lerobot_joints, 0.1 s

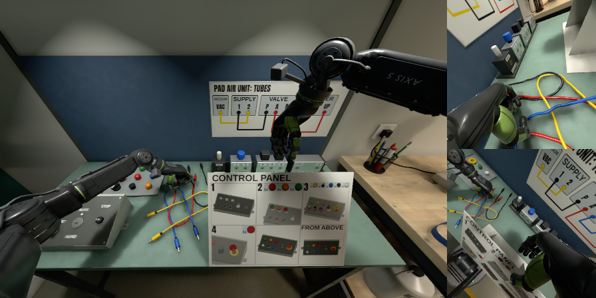R joints 124 42 -101 95 -64 89 -140, 429 -164 325, -50 0 -86, 84 24 -49, 45, tips 15 17 124, 21 77 125, 4 77 125, -13 77 122, -27 80 109. L joints 65 45 -73 75 101 -56 -29, 546 190 30, -17 -12 -98, -61 79 1, 11, tips 17 -29 107, 18 -65 107, 6 -43 74, -10 -40 66, -21 -39 60. Torso joints 444. Base. Head 0 37. Camera 111 1 577, 80 0 -60, 1 -100 0
{"right_j1.pos": 123.8, "right_j2.pos": 42.5, "right_j3.pos": -101.5, "right_j4.pos": 94.7, "right_j5.pos": -64.0, "right_j6.pos": 89.3, "right_j7.pos": -139.9, "right_grip.pos": 47, "right_thumb_x.pos": 15.0, "right_thumb_y.pos": 16.7, "right_thumb_z.pos": 124.4, "right_index_x.pos": 20.8, "right_index_y.pos": 76.8, "right_index_z.pos": 125.0, "right_middle_x.pos": 4.3, "right_middle_y.pos": 76.9, "right_middle_z.pos": 125.4, "right_ring_x.pos": -12.5, "right_ring_y.pos": 77.4, "right_ring_z.pos": 121.7, "right_little_x.pos": -27.2, "right_little_y.pos": 79.7, "right_little_z.pos": 109.3, "left_j1.pos": 64.8, "left_j2.pos": 44.6, "left_j3.pos": -73.2, "left_j4.pos": 75.2, "left_j5.pos": 101.0, "left_j6.pos": -56.0, "left_j7.pos": -29.5, "left_grip.pos": 11, "left_thumb_x.pos": 17.3, "left_thumb_y.pos": -28.5, "left_thumb_z.pos": 106.5, "left_index_x.pos": 17.7, "left_index_y.pos": -65.5, "left_index_z.pos": 107.4, "left_middle_x.pos": 6.4, "left_middle_y.pos": -43.5, "left_middle_z.pos": 74.4, "left_ring_x.pos": -9.9, "left_ring_y.pos": -40.3, "left_ring_z.pos": 66.2, "left_little_x.pos": -20.9, "left_little_y.pos": -39.0, "left_little_z.pos": 59.8, "t1.pos": 443.8, "forward.pos": 0.0, "left.pos": 0.0, "turn_left.pos": 0.0, "pan.pos": 0.3, "tilt.pos": 37.0}

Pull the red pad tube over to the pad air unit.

{"right_j1.pos": 123.8, "right_j2.pos": 42.5, "right_j3.pos": -101.5, "right_j4.pos": 94.7, "right_j5.pos": -64.0, "right_j6.pos": 89.3, "right_j7.pos": -139.9, "right_grip.pos": 47, "right_thumb_x.pos": 15.0, "right_thumb_y.pos": 16.8, "right_thumb_z.pos": 124.4, "right_index_x.pos": 21.4, "right_index_y.pos": 77.3, "right_index_z.pos": 125.0, "right_middle_x.pos": 4.7, "right_middle_y.pos": 77.1, "right_middle_z.pos": 125.3, "right_ring_x.pos": -12.7, "right_ring_y.pos": 77.0, "right_ring_z.pos": 121.8, "right_little_x.pos": -27.2, "right_little_y.pos": 79.0, "right_little_z.pos": 109.2, "left_j1.pos": 64.1, "left_j2.pos": 45.2, "left_j3.pos": -73.4, "left_j4.pos": 76.1, "left_j5.pos": 100.1, "left_j6.pos": -54.5, "left_j7.pos": -27.7, "left_grip.pos": 11, "left_thumb_x.pos": 17.3, "left_thumb_y.pos": -28.3, "left_thumb_z.pos": 106.6, "left_index_x.pos": 17.6, "left_index_y.pos": -65.6, "left_index_z.pos": 107.4, "left_middle_x.pos": 6.3, "left_middle_y.pos": -42.8, "left_middle_z.pos": 74.3, "left_ring_x.pos": -9.9, "left_ring_y.pos": -40.5, "left_ring_z.pos": 66.3, "left_little_x.pos": -20.6, "left_little_y.pos": -39.0, "left_little_z.pos": 59.8, "t1.pos": 443.8, "forward.pos": 0.1, "left.pos": -0.1, "turn_left.pos": 0.0, "pan.pos": 0.3, "tilt.pos": 37.0}
